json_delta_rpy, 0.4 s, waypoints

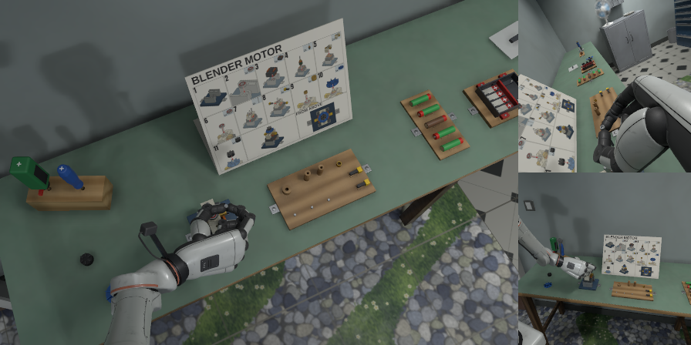R 638 -85 975, 81 -21 -55, -26 -97 -2, 0, tips 25 55 154, 27 75 156, 10 64 89, -15 60 79, -31 59 72. Base. Camera 302 -98 1928, 39 -7 -92, -17 -99 0

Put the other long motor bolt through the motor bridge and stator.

{"arm": {"position": {"x": -12.9, "y": 31.5, "z": -25.1}, "rotation": {"roll": -0.2, "pitch": 2.0, "yaw": 0.2}, "thumb": {"thumb_x": 0.9, "thumb_y": 5.6, "thumb_z": -2.6}, "index": {"index_x": 1.6, "index_y": -5.9, "index_z": -3.4}, "middle": {"middle_x": 0.0, "middle_y": 0.0, "middle_z": -0.1}, "ring": {"ring_x": -0.3, "ring_y": 0.5, "ring_z": -0.4}, "little": {"little_x": 0.8, "little_y": -0.3, "little_z": 0.8}}, "base": {"forward": 0.0, "left": -0.2, "turn_left": 0.0}}
